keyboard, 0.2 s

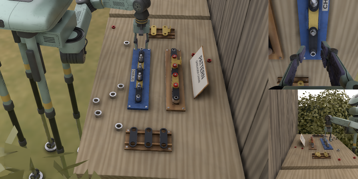R 33 1028 1456, 0 100 0, -100 0 6, 42. Base. Camera 1125, 0 68 73, 100 1 0

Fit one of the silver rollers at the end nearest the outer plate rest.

> a10 r4 w2 z5
